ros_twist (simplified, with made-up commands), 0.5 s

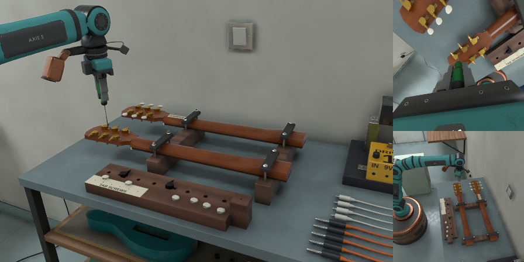R 774 -154 198, 0 1 -100, -52 -86 -1, 20. Base. Camera -72 -845 555, 83 37 -42, 39 -92 -4

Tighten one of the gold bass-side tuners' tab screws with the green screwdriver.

twist: {linear: {x: 0.000, y: -0.004, z: -0.011}, angular: {x: 0.00, y: 0.00, z: 0.00}}
gripper: {position: 0.000}
cmd_vel: {linear: {x: 0.000, y: 0.000}, angular: {z: 0.000}}
